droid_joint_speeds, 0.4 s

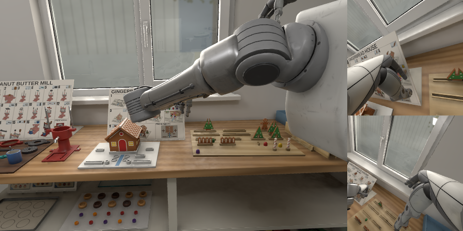R joints 97 57 -41 109 -103 93 -106, 539 -54 1395, 17 28 -94, 98 4 19, 104, tips 9 -10 133, 25 112 135, 7 113 135, -11 113 131. L joints 48 50 -51 106 27 -83 82, 719 255 997, 10 -4 -99, -93 -36 -8, 17, tips 15 -26 134, 17 -73 135, 6 -47 80, -11 -43 71. Torso joints 789. Base. Camera -309 477 1281, 95 -15 -27, -16 -99 -2

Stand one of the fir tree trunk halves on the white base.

[0.00, 0.00, 0.00, 0.00, 0.00, 0.00, 0.00, 0.00, 0.000, 0.000, 0.000, 0.000, 0.000, 0.000, 0.000, 0.000, 0.000, 0.000, 0.000, 0.000, 0.27, -0.30, -0.24, -0.32, 0.14, 0.35, -0.52, 0.87, 0.001, -0.002, 0.001, 0.002, -0.004, 0.002, 0.003, 0.000, 0.000, 0.002, 0.000, 0.000, 0.001, 0.000, 0.000, 0.000]
